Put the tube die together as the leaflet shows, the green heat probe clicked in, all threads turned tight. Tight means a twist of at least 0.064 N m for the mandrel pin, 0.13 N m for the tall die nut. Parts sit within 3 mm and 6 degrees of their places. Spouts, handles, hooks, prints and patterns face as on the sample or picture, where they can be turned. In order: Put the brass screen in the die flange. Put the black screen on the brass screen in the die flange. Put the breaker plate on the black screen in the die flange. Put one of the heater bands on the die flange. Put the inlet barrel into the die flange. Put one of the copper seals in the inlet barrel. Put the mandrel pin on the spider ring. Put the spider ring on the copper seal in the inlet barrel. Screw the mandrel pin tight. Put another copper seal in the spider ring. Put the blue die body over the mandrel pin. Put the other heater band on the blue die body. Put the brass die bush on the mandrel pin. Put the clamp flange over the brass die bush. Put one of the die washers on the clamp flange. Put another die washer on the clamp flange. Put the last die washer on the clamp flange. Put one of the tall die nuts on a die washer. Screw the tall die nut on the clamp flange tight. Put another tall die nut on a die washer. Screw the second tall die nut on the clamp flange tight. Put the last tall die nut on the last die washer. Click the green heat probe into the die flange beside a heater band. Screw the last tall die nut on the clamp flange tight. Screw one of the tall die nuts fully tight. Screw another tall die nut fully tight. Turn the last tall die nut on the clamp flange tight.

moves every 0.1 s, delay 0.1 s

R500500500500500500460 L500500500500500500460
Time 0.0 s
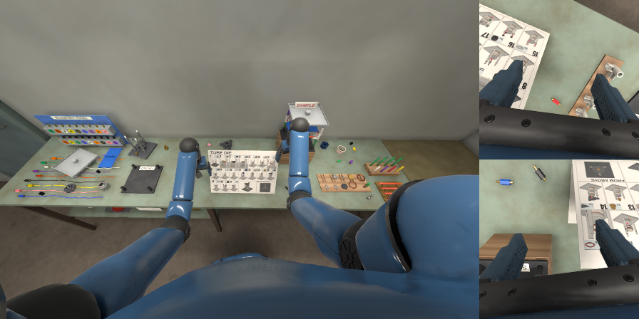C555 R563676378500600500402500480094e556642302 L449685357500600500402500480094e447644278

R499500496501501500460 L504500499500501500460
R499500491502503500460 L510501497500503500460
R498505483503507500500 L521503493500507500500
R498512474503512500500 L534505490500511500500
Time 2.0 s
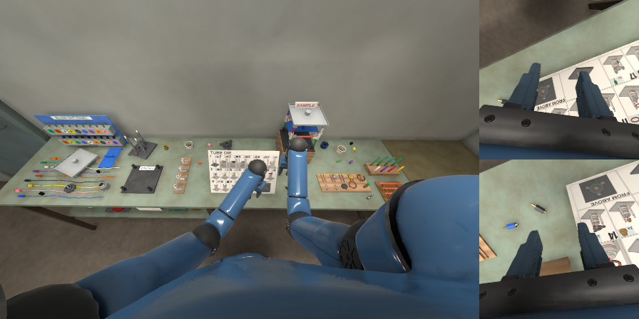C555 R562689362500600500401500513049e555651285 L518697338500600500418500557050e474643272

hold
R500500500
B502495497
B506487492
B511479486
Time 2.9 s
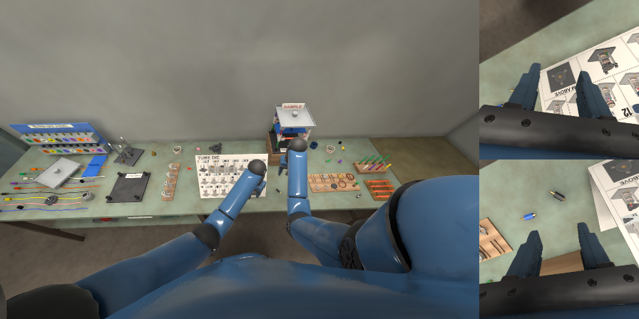C555 R562688362500600500401500514049e556651285 L519696338500600500418500557050e474643272

B525446465
B526443463
B526440462
B527438461
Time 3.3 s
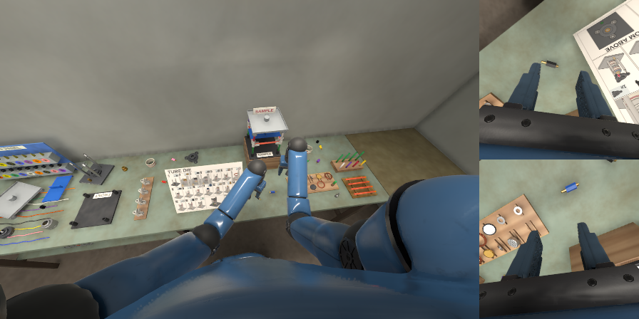C555 R562689362500600500401500514049e555651285 L519697338500600500418500557050e474643272

B528438460
B528439460
L500499499 B527441462
B525444465
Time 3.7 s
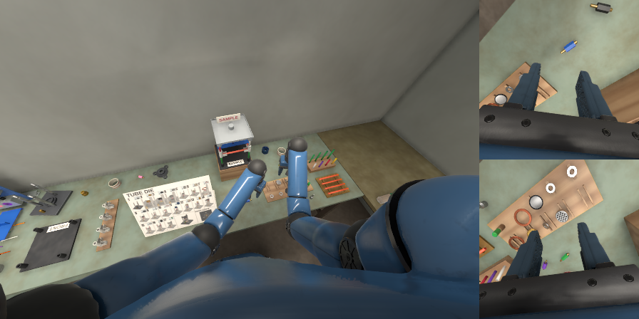C555 R562689362500600500401500514049e555651285 L518697338500600500418500557050e473643272

B524448467
B522453469
B519459473
B516466478
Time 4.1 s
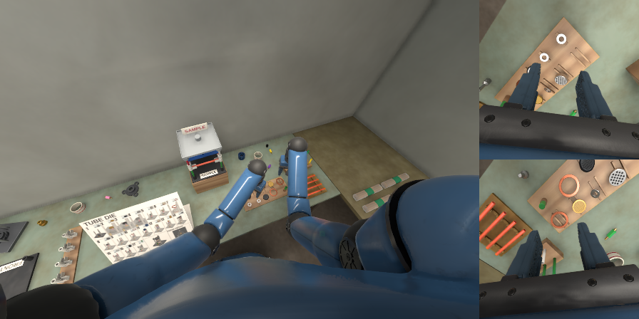C555 R561689362500600500401500514049e554651284 L518697338499600500418500557050e473643272

B513473483
B509481488
B505490493
hold
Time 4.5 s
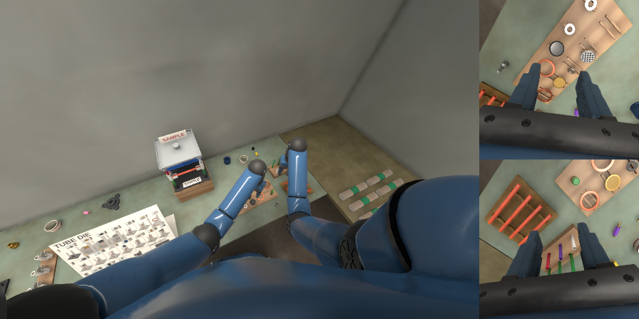C555 R561689361499600500401499514049e554651284 L518697338499600500418499557050e472643271

hold
hold
hold
hold
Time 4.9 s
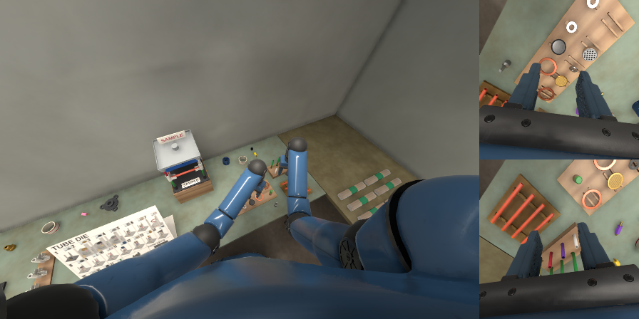C555 R562688362500600500401500514049e556651285 L519696338500600500418500557050e474643272

hold
hold
hold
hold
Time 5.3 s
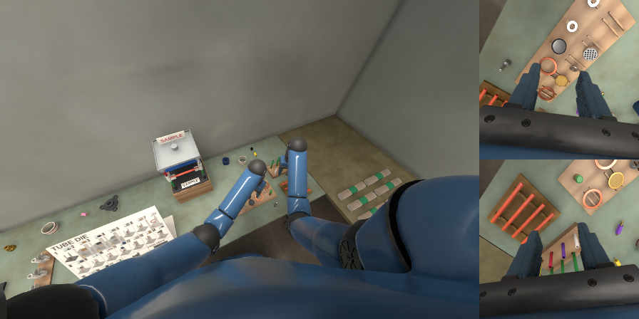C555 R561689362500600500401500514049e554651284 L518697338500600500418500557050e473643272

hold
R500503500e500504500 L500504500e500504500
R501511500e500511500 L501511500e500511500
R501517500e500517500 L501516500e500517500
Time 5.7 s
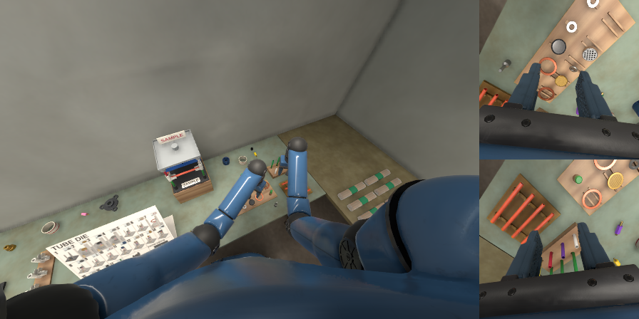C555 R562689362500600500401500514049e555651285 L518697338500600500418500557050e474643272

R500517500e500518500 L500517500e500518500
R499512500e500513500 L499512500e500513500
hold
hold
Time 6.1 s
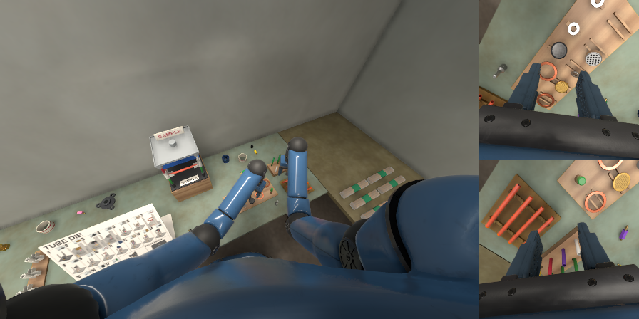C555 R562689362500600500401500514049e555651285 L518697338500600500418500557050e473643272

hold
hold
hold
R495501499500499500500 L497502495
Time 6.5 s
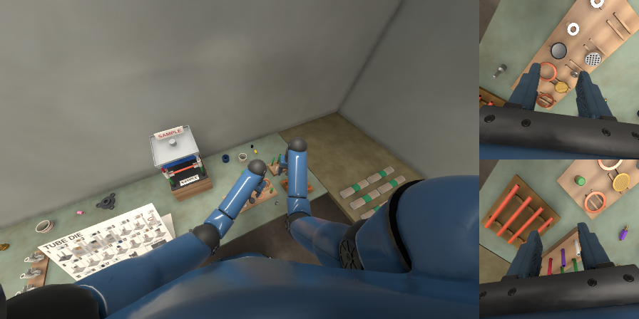C555 R562689362500600500401500514049e555651285 L518696338500600500418500557050e473643272

R487502496500496500500 L493505489
R475504492500493500500 L486509479
R465506490501491500500 L479512470
R458508488501489500500 L475515464
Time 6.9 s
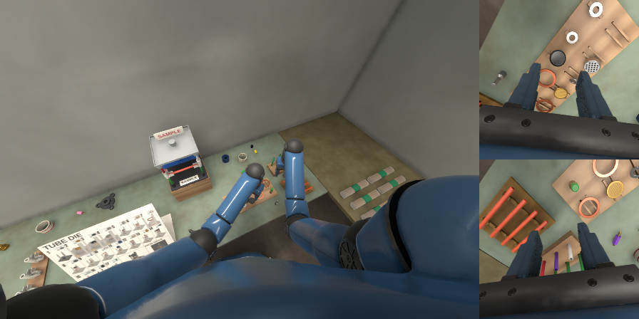C555 R556690360500600500400500508049e553652282 L515699333500600500418500557050e470646267

R455509487501488500500 L473517462
R457509488501488500500 L475516463
R462508489500489500500 L478515468
R472505492500492501500 L484511477
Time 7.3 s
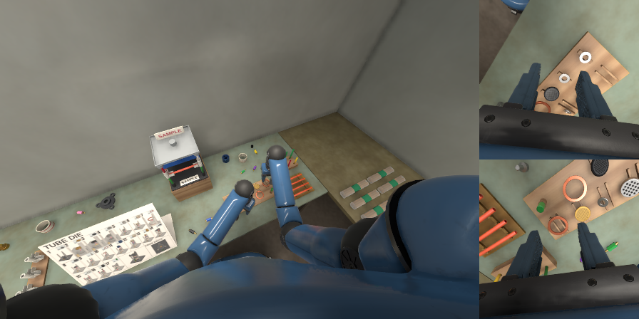C555 R537694355500600502400501490049e549653277 L504706317500600500418500557050e459654251

R484503496500495501500 L490506486
R493502499 L496502494
hold
R500500500
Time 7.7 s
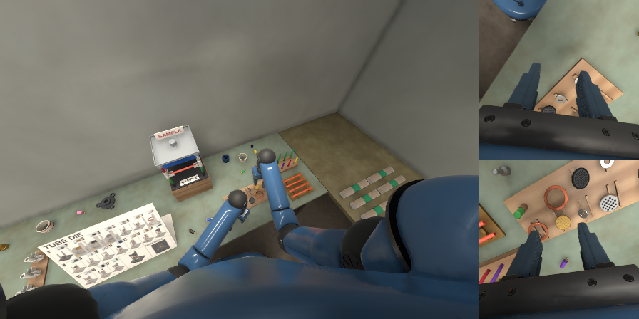C555 R529696352500600502402500482049e547654276 L499709310500600500418500557050e454655244

L500500500
hold
R500504501
R500510503
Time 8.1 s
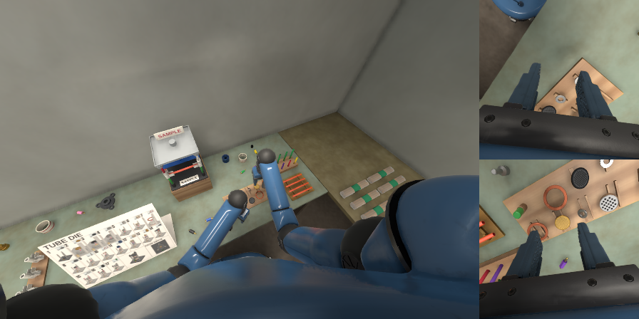C555 R528696352500600502402500482049e547654275 L499709310500600500418500557050e454655244

R499520506
R498529510
R498533511
R499531510
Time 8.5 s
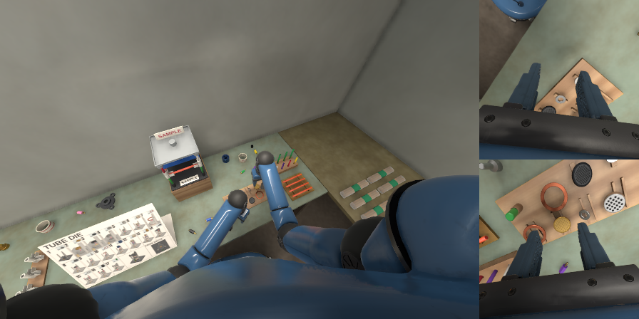C555 R528704355500600501402500482049e547653277 L499709310500600500418500557050e454655244

R499523507
R499514503
R499506501
hold
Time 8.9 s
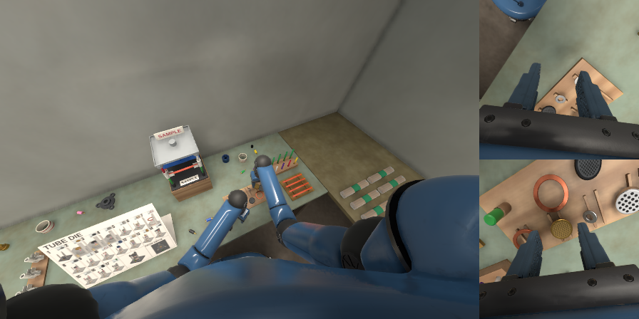C555 R527715358500600501402500482049e546652280 L499709310500600500418500557050e454655244

hold
R500502500500497500500
R500505500500493500500
R501507500501489500500
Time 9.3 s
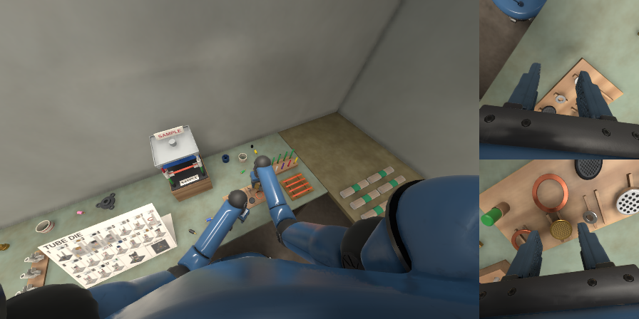C555 R527716358500600502402500480049e546652280 L499709310500600500418500557050e454655244

R501509501501487500500
R500511500500487500500
R500512500500488500500
R500512500500493500500
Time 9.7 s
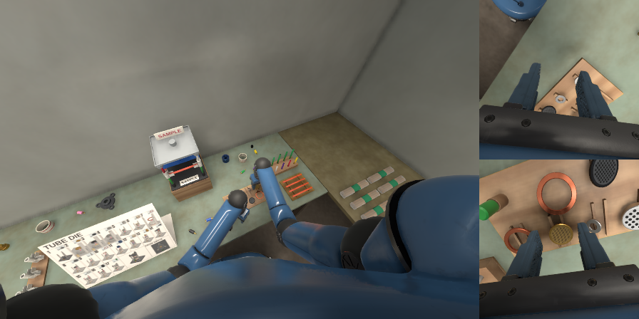C555 R527720359499600502407500463049e546652280 L499709310500600500418500557050e454655244

R500510500
R500505500
hold
hold
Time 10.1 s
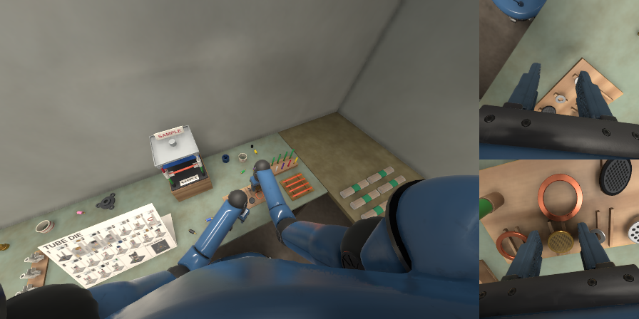C555 R528724359499600502410500457049e546652281 L499709310500600500418500557050e454655244

R500499499500500500474
hold
R500500500
hold
hold
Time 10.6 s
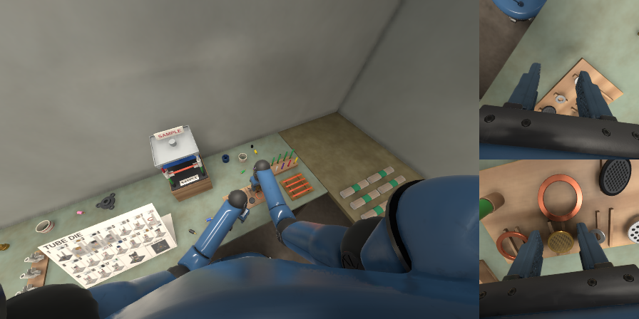C555 R528724358499600502410500457040e546652281 L499709310500600500418500557050e454655244

hold
hold
hold
R500493500
R501483501 L501500501
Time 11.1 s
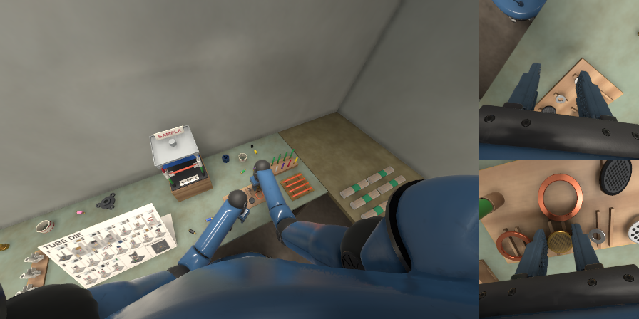C555 R528724358499600502410500457034e546652281 L499709310500600500418500557050e454655244

R504470504502500500500 L504500504
R508460507504501500500 L507501510501500499500
R513454511506502500500 L514502519
R517451514507502500500 L520503528501500499500
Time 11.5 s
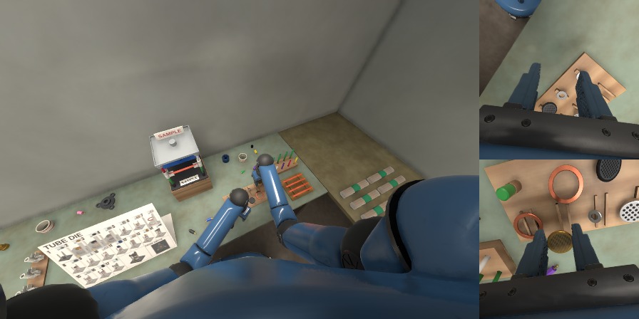C555 R530709361499600506409502458034e547653279 L501710313500600501418500557050e456655246

R518450516508502500500 L525504535502500499500
R518450517508502500500 L527505538
R518450516508502500500 L525508535
R518449516508503500500 L520511529
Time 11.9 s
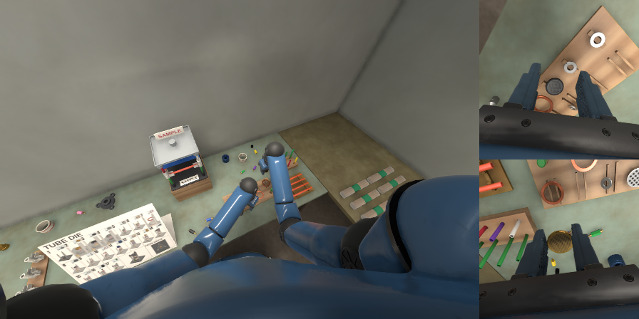C555 R538687368499598519408506461034e548652280 L512712329501600502417500557050e465650259

R517449516508503500500 L513511519500500500500
R517450515509502500500 L507509510
R516452514508502500500 L502505504
R515456513507502501500 L500501501500500500500
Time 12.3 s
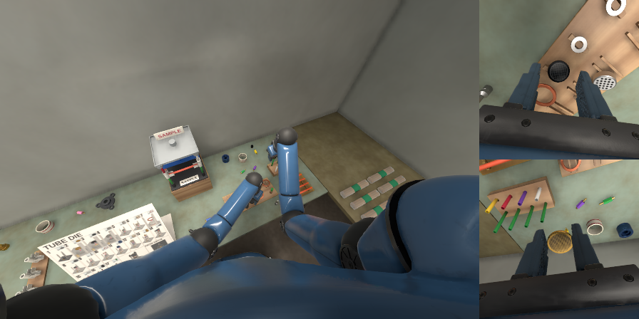C555 R545665375499595531407510466034e550650287 L517716336501600502417500557050e472644270

R511468510505502501500
R506481506503501500500
R503491503
R501497500501500500500
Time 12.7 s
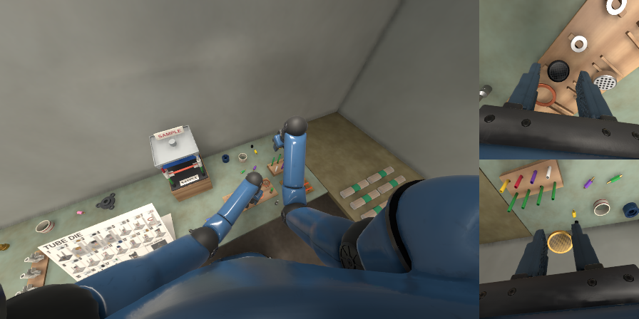C555 R549652379499593538406512468034e551647293 L517716336501600502418500557050e472644270

hold
hold
L500499499500495499500
L501499500500488498500
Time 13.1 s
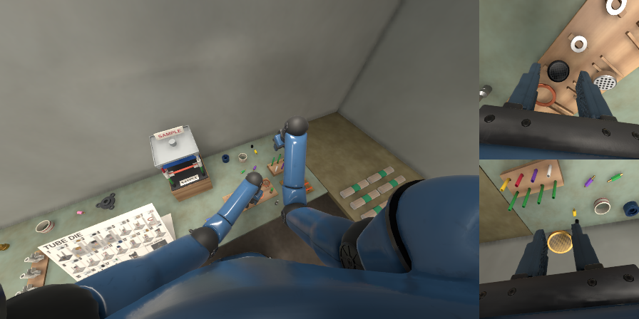C555 R550652379499592538406512469034e551647293 L517716336501600502417500556050e472644270

L501499500500477497500
L500498501500467496500
L500498501499459495500
L501498501498454493500
